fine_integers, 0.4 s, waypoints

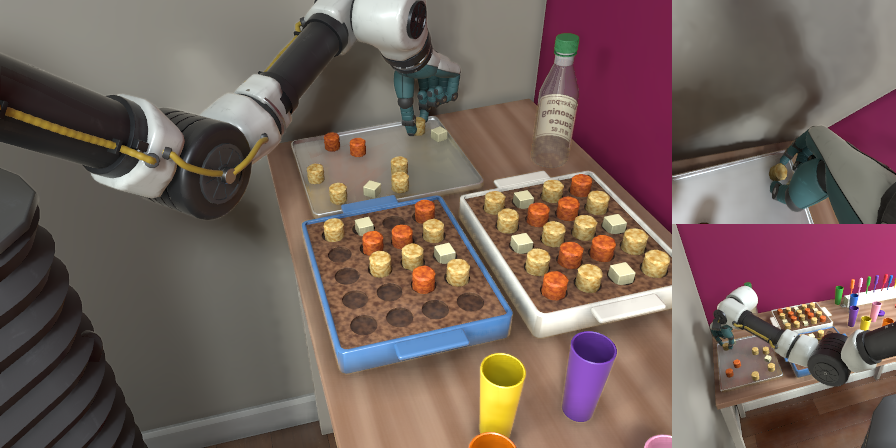R 676 -243 26, -1 0 -100, 100 1 -1, 14, tips 15 26 124, 15 67 126, 6 44 74, -10 41 66, -22 39 59. Base. Camera -72 -613 487, 64 46 -61, 53 -84 -8
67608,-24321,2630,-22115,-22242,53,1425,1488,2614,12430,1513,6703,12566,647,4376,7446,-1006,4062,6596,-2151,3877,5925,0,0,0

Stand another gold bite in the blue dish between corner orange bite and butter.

67661,-24306,2342,-21957,-22378,48,0,1585,4060,12134,1644,5373,12232,647,4379,7149,-1006,4062,6296,-2051,3977,5725,-10,33,-2
